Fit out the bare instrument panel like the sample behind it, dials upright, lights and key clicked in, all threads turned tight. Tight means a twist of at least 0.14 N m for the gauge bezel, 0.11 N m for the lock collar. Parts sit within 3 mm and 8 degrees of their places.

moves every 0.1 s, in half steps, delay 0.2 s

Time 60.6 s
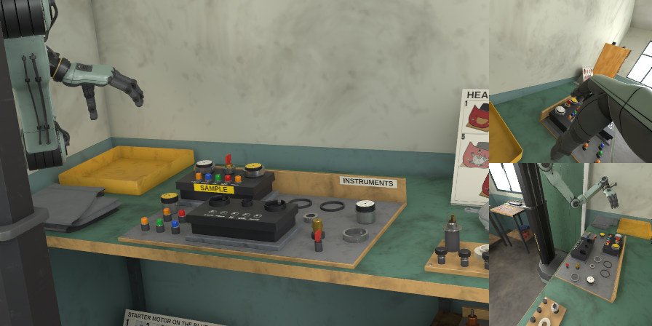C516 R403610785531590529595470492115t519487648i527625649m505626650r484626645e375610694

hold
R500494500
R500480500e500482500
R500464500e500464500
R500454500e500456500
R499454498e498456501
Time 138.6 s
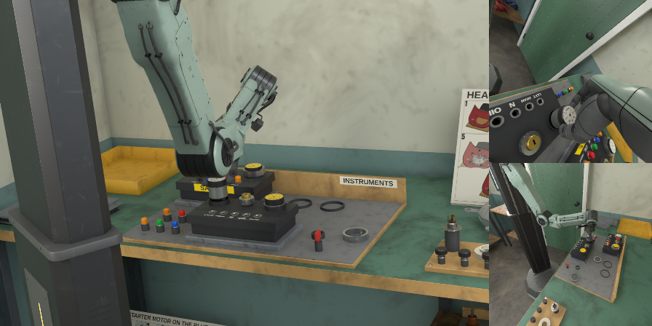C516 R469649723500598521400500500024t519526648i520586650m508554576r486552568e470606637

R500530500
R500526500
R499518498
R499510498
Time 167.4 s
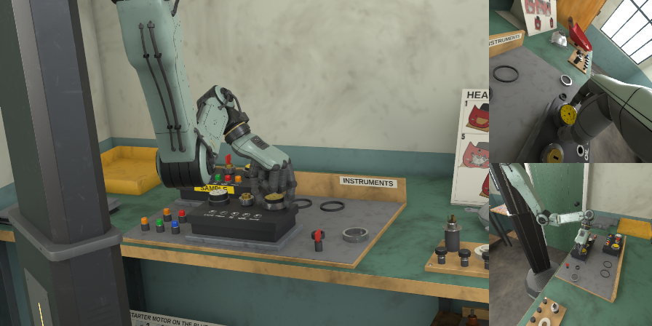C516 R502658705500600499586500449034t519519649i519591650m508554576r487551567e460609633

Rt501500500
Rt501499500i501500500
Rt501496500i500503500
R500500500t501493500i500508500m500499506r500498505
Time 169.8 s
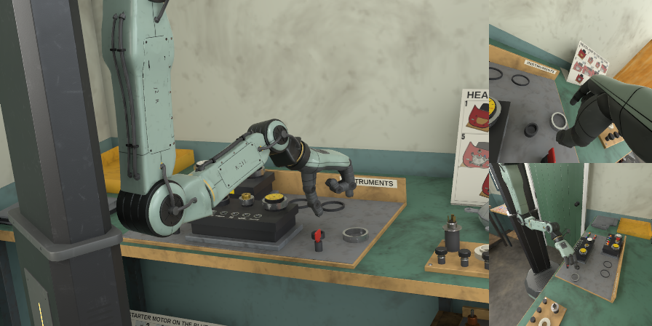C516 R538656683520596520579472555045t520512649i520600650m508552589r487548579e447615589

R530522478500480491500
R523520483499486492500
R514514492499492494500
R505510496499496498500
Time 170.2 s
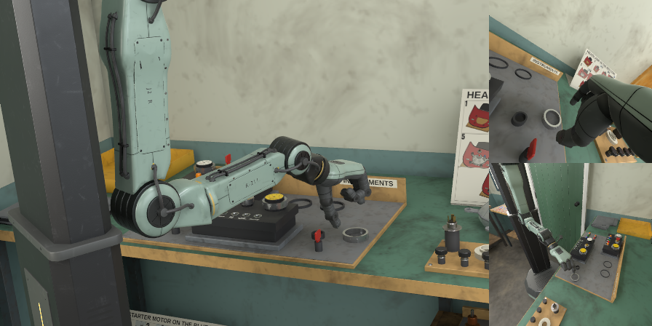C516 R544660679523594523568467565045t520512649i520600650m508552589r487548579e445615590

hold
R500502500
hold
hold
hold
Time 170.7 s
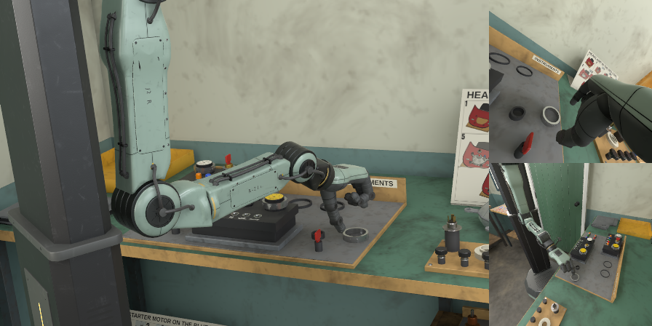C516 R545661679524594523568467566045t520512649i520600650m508552589r487548579e445615591

R503504507497500503500
R505508517492498508500
R509512526488500512500
R511516530483500516500
R509516531480500520500
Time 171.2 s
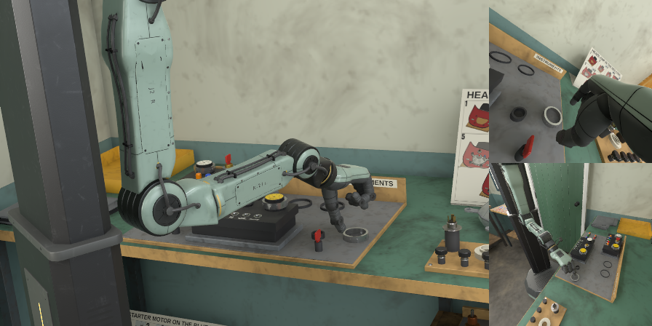C516 R546663683517597517569476568045t520512649i520600650m508552589r487548579e450615594

R511518530480500520500
R509528526482500519500
R507536521485500515500
R503536512491500508500
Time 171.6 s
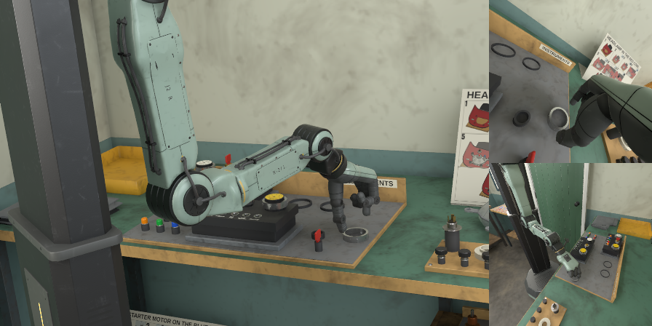C516 R547669688502600502571497570045t520512649i520600650m508552589r487548579e462615604

R501528502t500501500i500498500
R499518498t500505500i500495500
R499510498t500508500i500492500
R500506500t500504500i500495500
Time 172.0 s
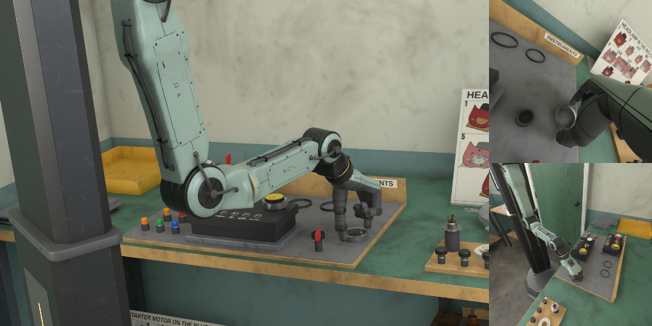C516 R548674689500600499571500570042t520514649i520598650m508552589r487548579e465614607

Rt500504500i500495500
hold
Rt500510499i501490499m500500498r500500498
Rt501517497i502484497m500500496r500500496
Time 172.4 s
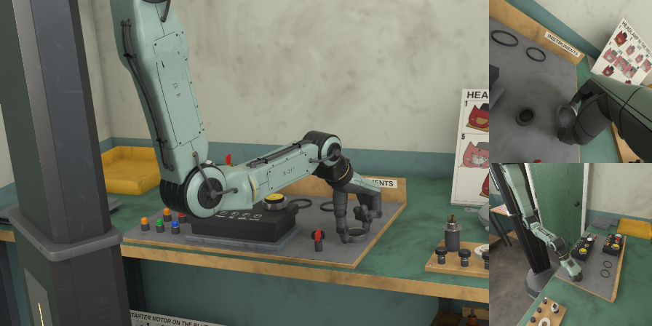C516 R548675689500600500571500570035t520518649i520593650m508552589r487548579e465614607

Rt501519497i502482497
Rt501520496i502480496m500500496r500500496
R500494500m500500496r500500497
R498482501500496500500t501520497m500500496r500500497
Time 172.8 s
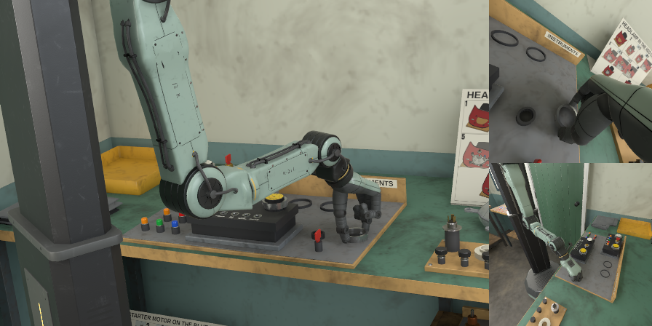C516 R548675689500600500571500570033t520520649i520591650m508552585r487548575e465614607

R493460503500486500500m500500496r500501497
R484444507500476500500
R463434516501462502500m500500496r500501497
R445434524501452502500
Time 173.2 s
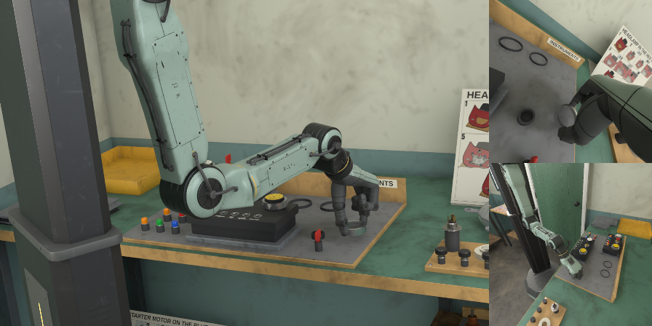C516 R545666690501600500561500579033t520520649i519591650m508553580r487549571e465614607

R433442531500444500500m500501497r500501498
R426454535500438500500
R426464535499434503500m500501499r500502499
R426470535499432503500
